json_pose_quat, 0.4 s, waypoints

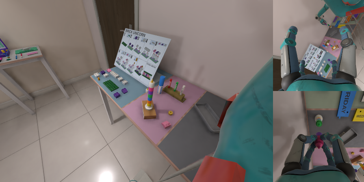R -10 -700 175, -2 1 -100, 72 69 -1, 16, tips 0 -13 122, 15 0 122, 0 16 122, -14 0 122. L 402 46 558, -41 -87 -28, -88 46 -12, 126, tips 0 73 123, 73 0 123, 0 -73 123, -73 0 123. Base. Head -42 42. Camera 138 -56 456, 55 -50 -67, -67 -74 0
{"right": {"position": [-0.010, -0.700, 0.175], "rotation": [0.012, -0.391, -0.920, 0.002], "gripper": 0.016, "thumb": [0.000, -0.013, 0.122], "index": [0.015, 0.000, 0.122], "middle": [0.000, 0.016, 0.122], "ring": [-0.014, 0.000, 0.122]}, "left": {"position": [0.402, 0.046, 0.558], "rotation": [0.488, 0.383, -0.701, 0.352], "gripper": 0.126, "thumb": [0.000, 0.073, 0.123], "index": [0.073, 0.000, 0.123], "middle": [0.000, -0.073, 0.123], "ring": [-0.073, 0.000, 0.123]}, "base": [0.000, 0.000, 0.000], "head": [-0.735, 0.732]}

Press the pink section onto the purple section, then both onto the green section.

{"right": {"position": [-0.027, -0.699, 0.168], "gripper": 0.001, "thumb": [0.000, 0.008, 0.107], "index": [-0.015, 0.000, 0.100], "middle": [0.000, -0.014, 0.101], "ring": [0.017, 0.000, 0.099]}}
